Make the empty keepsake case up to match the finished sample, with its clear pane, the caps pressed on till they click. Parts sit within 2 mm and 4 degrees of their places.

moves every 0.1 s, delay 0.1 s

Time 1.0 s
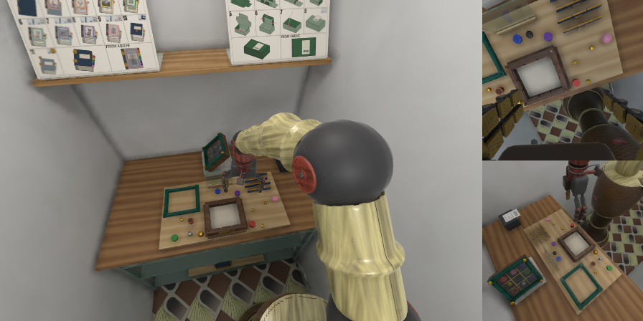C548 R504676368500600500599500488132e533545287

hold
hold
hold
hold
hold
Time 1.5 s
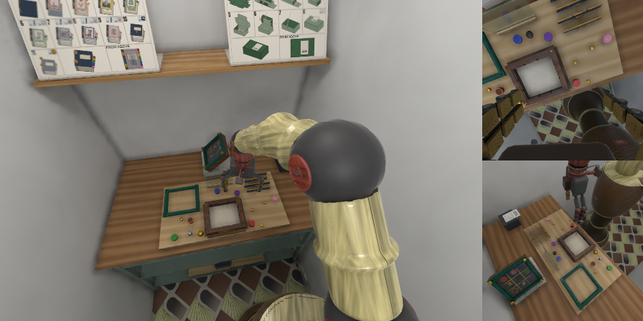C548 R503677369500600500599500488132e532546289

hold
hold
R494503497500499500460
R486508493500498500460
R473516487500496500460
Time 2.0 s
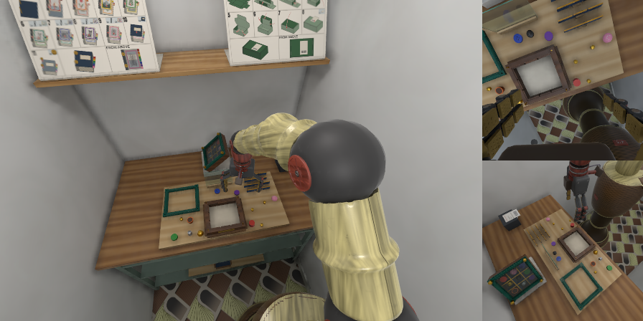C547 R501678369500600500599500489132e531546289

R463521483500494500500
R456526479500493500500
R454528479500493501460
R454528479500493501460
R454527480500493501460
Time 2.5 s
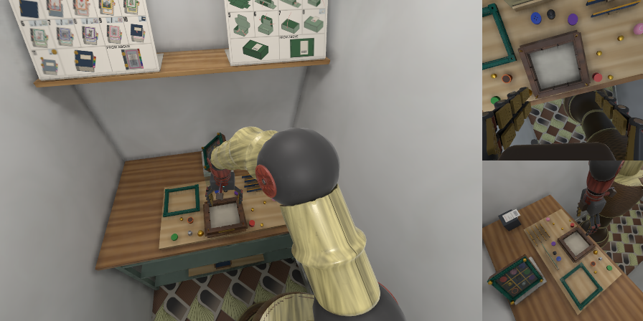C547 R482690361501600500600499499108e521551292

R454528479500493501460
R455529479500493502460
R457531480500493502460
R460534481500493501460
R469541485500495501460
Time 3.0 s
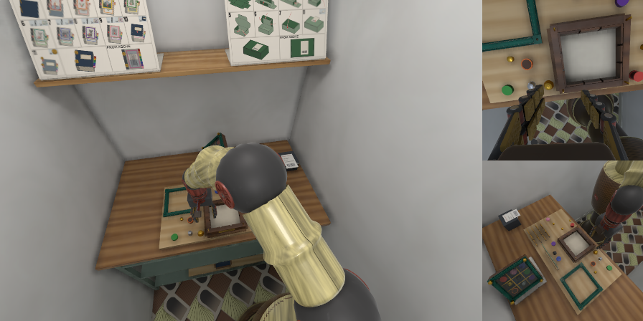C547 R459706351501600500599499511062e506560294

R479545489500497501463
R491538494
R497525498501500502500
R501511499
hold
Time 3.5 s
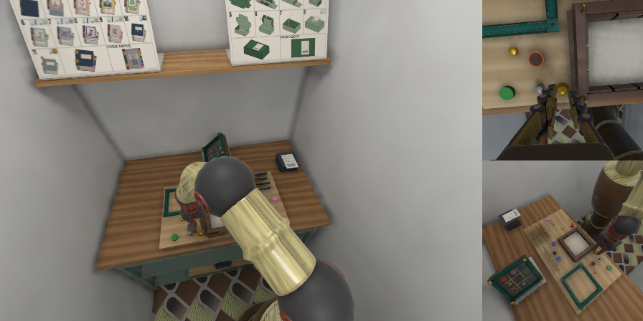C547 R451724347500600500599500515020e496572299

hold
hold
hold
hold
hold
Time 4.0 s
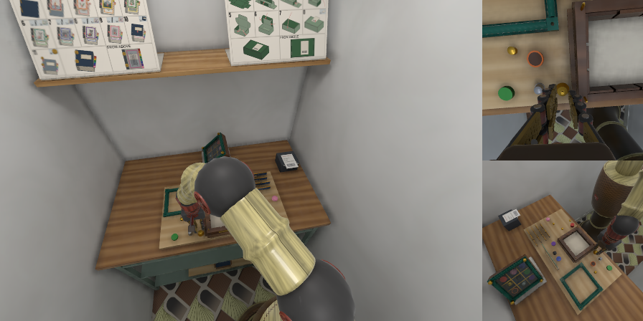C547 R451724348500600500599500515020e495573299

R502496499
hold
hold
hold
R500503499
R500508499
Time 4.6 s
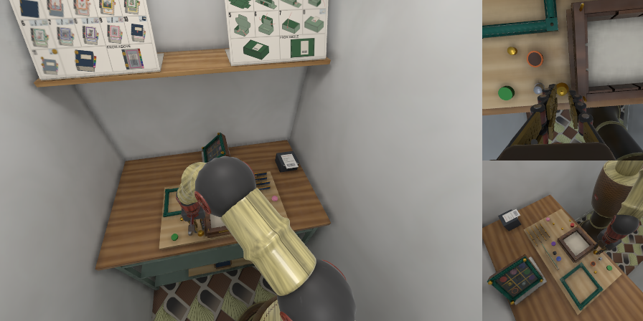C547 R451724348500600500599500515020e495573299

R500514499
R500515500
R500513499500500500500
R500508499
hold
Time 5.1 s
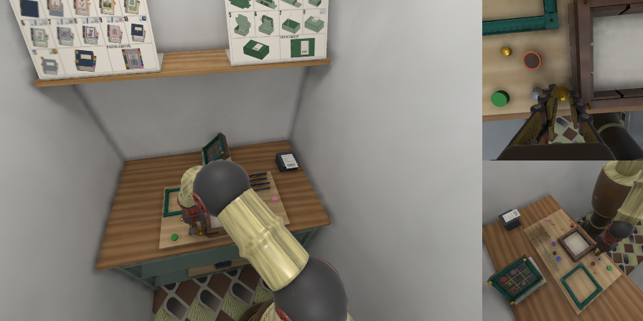C547 R451731348500600500599500515020e493577301

R502500499
hold
R501498499500500500480
hold
hold
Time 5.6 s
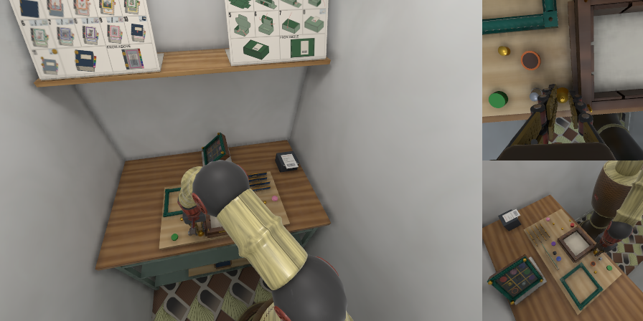C547 R451732348500600500599500515020e493578302

hold
hold
hold
hold
hold
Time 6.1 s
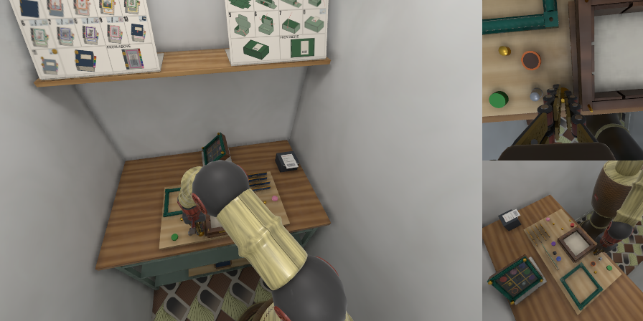C547 R451732348500600500599500515005e493578302

hold
hold
R501492499
R502483500
R506472505
R512467512
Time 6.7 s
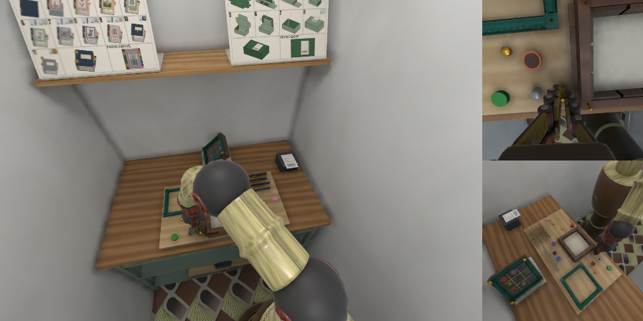C547 R451729348500600500599500515005e494576301

R520473526
R529484536
R532493540
R530496538
R521502524
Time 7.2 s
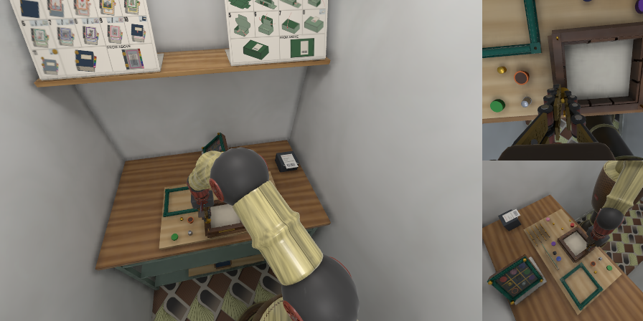C547 R461719362500600499599501515005e502572305

R511507511
R503506501
hold
R500498499
hold
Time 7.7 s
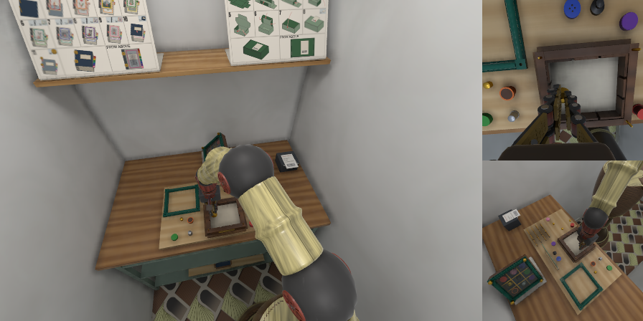C547 R467722368500600500599500515005e505574309

hold
R501502499
R501507498
R502513498
R501515499
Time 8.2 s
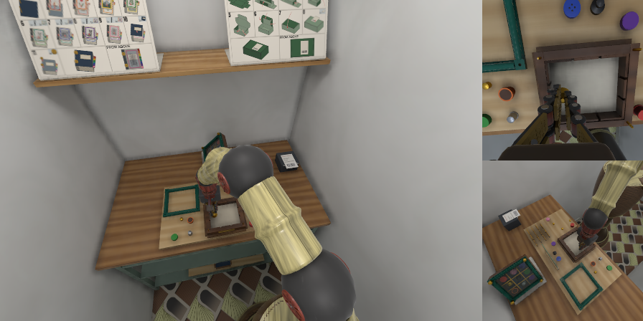C547 R467723368500600500599500515005e504576310

R501513499
R501509498
hold
hold
R501498499
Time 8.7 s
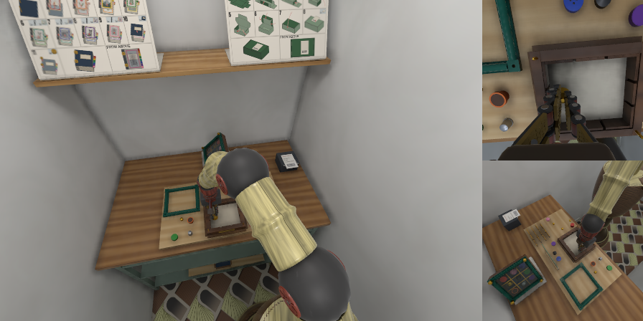C548 R467729368500600500599500515005e503579311

hold
hold
R500499499
R500500499501501500510
R500500499501501500505
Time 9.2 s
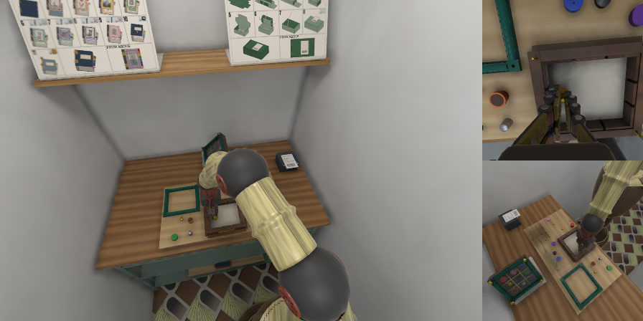C547 R467730368500600500599500515005e503580312

hold
R501498499
hold
hold
hold
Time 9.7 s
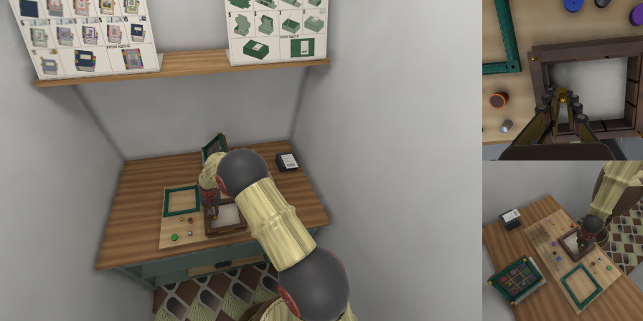C547 R467730368500600500599500514011e503580312

hold
R501491499500500500535
R500484498
R494479495500505500500
R487481489500512500500
R473487483500522500500
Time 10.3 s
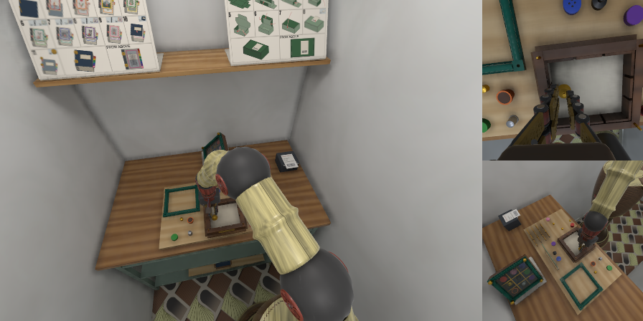C548 R465725367500600500600500510017e503577310

R462494478500530500500
R455500473500535500500
R454500472500537500500
R454499471500538500500
R454498472500538501500
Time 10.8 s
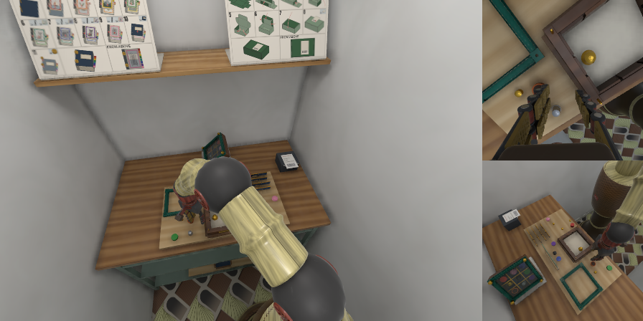C547 R445723356501600500590499456046e494577303

R455499471500538501500
R456499472500537501500
R462501476500533501500
R471504482500527501500
R483508489500517501500
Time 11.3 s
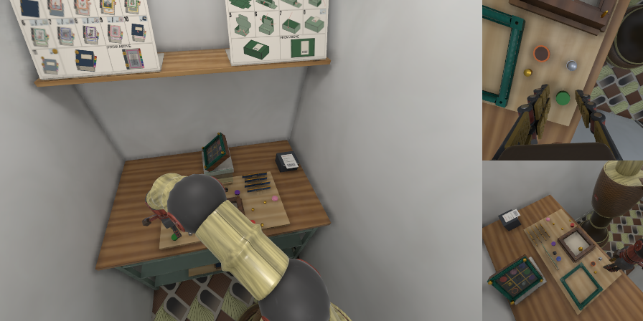C547 R424724344501600500548500412046e482581296

R492511493
R498507497
hold
hold
hold
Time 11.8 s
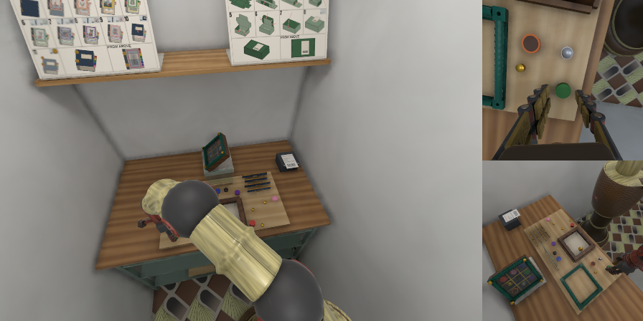C547 R420728341500600500539500408046e479584295

hold
R501503499
R501508499
R501512498
R501513499
R501511499500500500500
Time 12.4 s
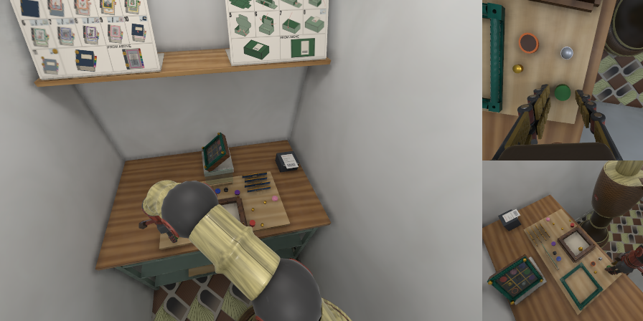C547 R420731341500600500539500408046e478587295

R502508499
hold
R501500498
R501498498
R501498498500500500479
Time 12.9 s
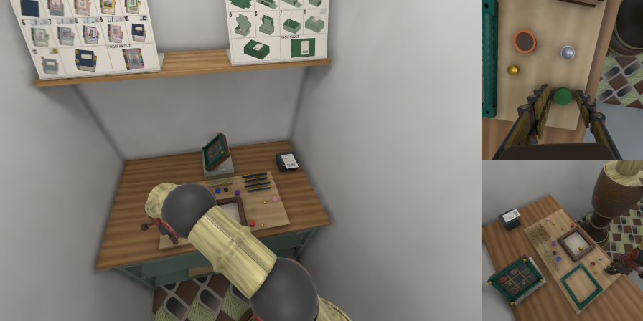C547 R420735341500600500539500408046e477589296

hold
hold
hold
hold
hold
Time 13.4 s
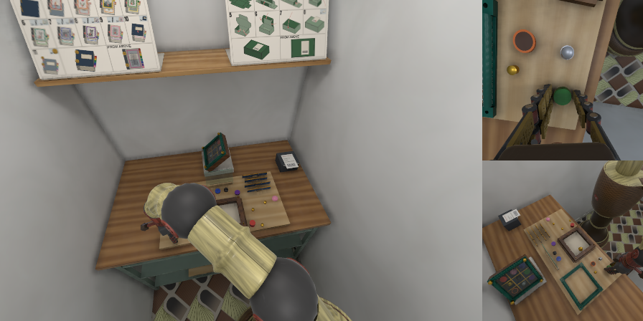C547 R420735341500600500539500408033e477589296

hold
hold
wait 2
R501490499
R503481500
R514473505
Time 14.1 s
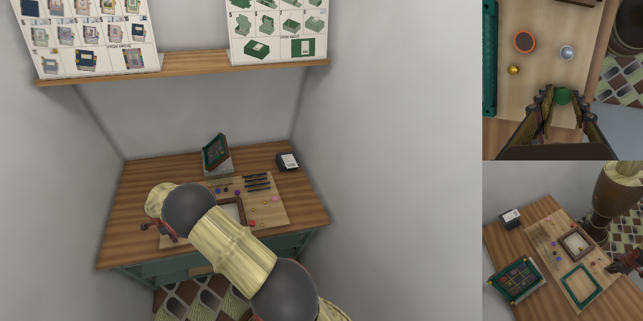C547 R421733341500600500539500408030e477589296

R528473510
R542478517
R551487521
R555493522
R555494523
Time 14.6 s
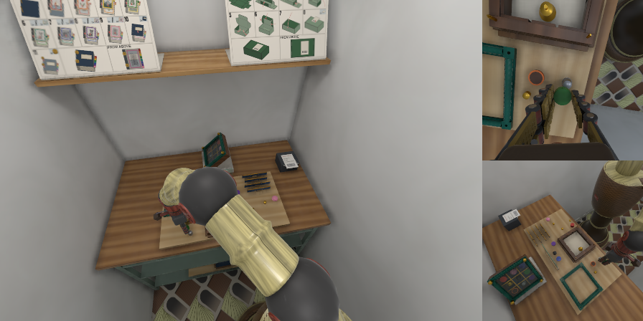C547 R438724349500600500539500408030e487578298

R555493522
R556493522
R555492522
R556493522
R555493522500499500500
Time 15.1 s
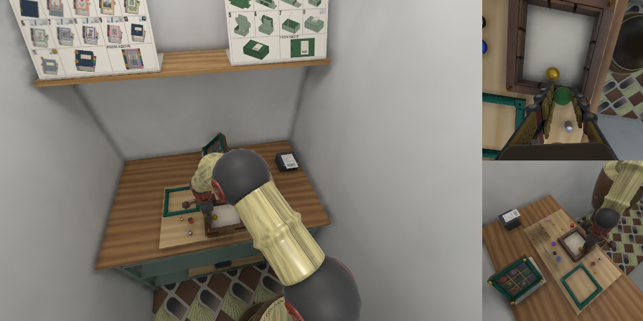C547 R465722360500600500539500408030e502573304

R555494522
R553497522
R549502519
R533510512
R515514505
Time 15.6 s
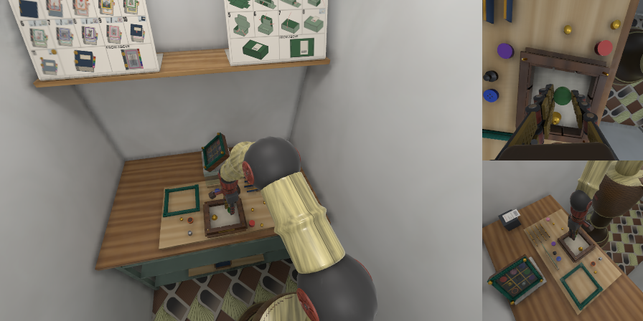C547 R490721371499600499540500408030e516571310

R503511500
hold
hold
hold
hold
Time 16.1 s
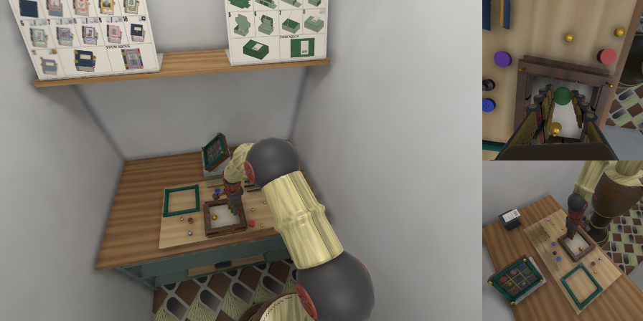C547 R492725371500600500540500408030e518573313

R501503499
R501508498
R501513498
R501515499501501500500
R501513499
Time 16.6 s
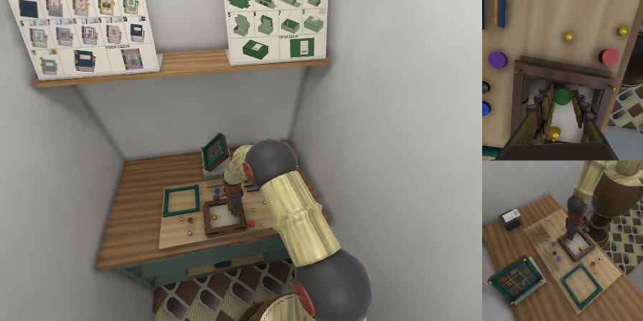C547 R492729371500600499540499408030e517575314

R501509498
R501503499
hold
R501498499
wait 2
R500499499500499500500
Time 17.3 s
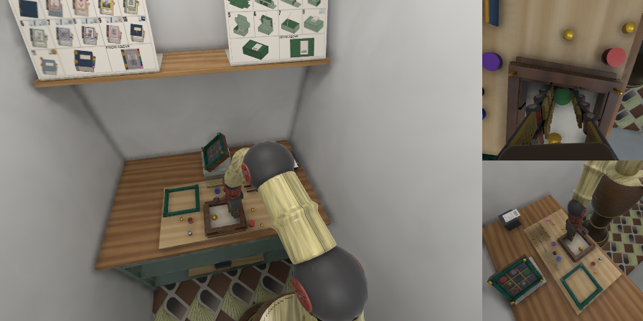C547 R492733371500600500539500408030e516578316

R500500499500499500510
R500500499500500500506
hold
hold
hold
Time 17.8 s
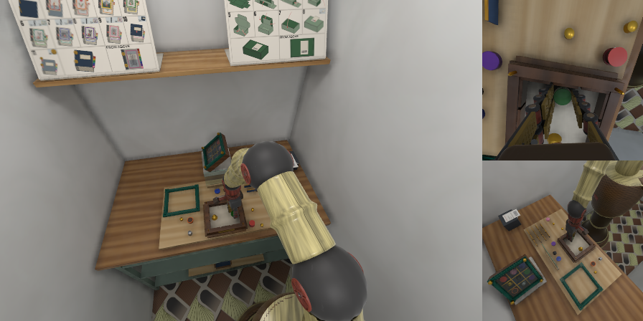C548 R492734371500600500540500408033e516579316

hold
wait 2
R501492498
R501484498500500500508
R501470499
R504462498
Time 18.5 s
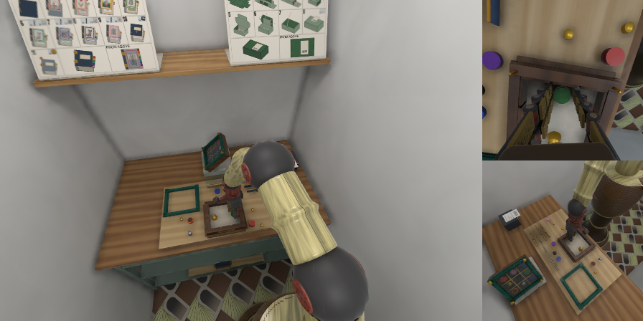C548 R492731371500600500540500408036e516577315

R517466491500506500500
R532480481500512500500
R543492475500516500500
R545497475500516500500
R540506477499515500500
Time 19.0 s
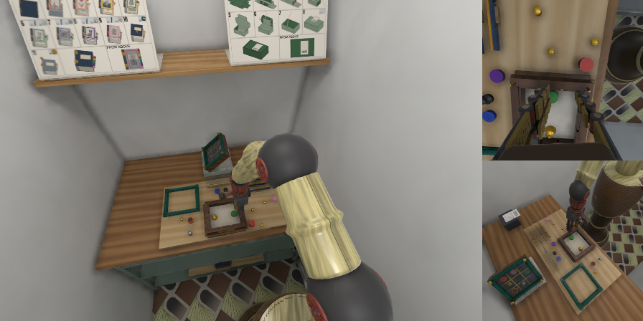C547 R504719364500600501524501403044e526564306

R533515480499512499500
R520518487499507499500
R509515494
R502508498
hold
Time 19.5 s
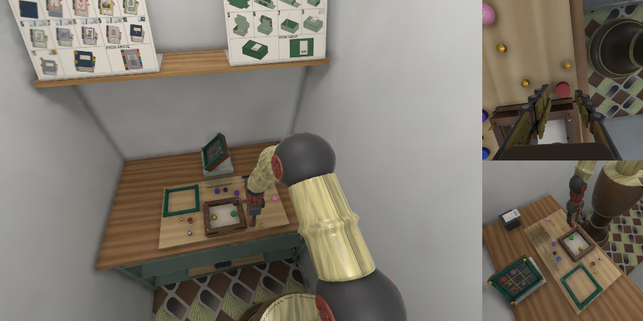C547 R515727358500600500510500401044e529567309

hold
hold
hold
R501504499
R500509499
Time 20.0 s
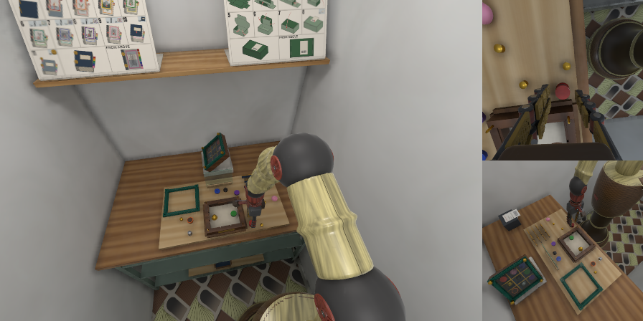C547 R515727358500600500511500401044e529567309

R501515498
R501516499501500500500
R501515498
R500509499
R500504499
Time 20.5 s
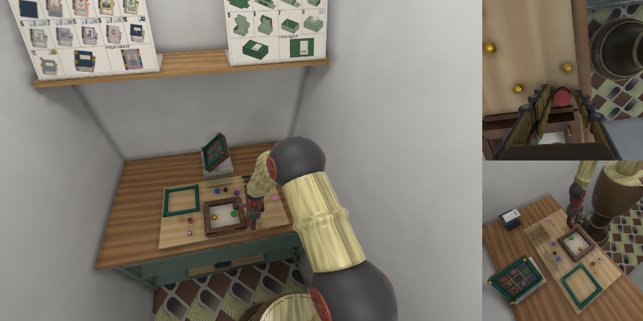C547 R515734357500600500511500401044e528572312

hold
hold
R501498499500500500479
hold
R501498499
hold
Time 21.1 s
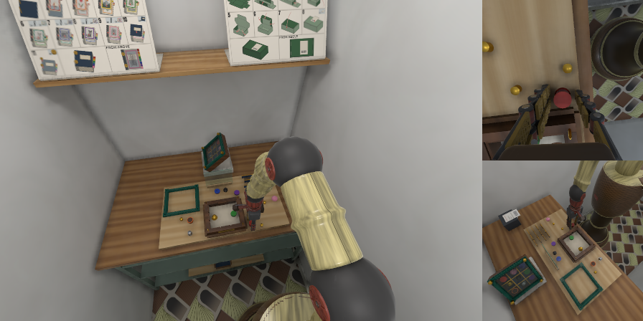C547 R515736358500600500511500401044e528573313

hold
hold
hold
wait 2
R501499499500500500495
hold
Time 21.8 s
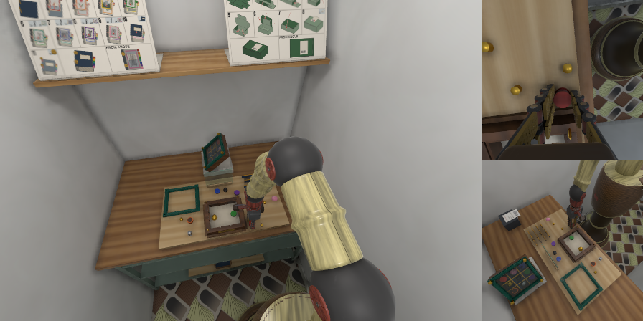C547 R515736358500600500511500401028e528573313

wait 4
R501491499
R500481499
R497468501
R492462502500498500500
R482470507500484500500
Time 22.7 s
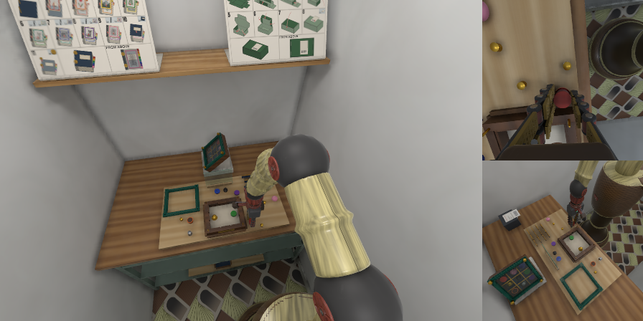C548 R514728358500600500511500401027e529568309

R473484510500468500500
R461495516499455500500
R453498520499450501500
R449498521500448501500
R448497520500447502500
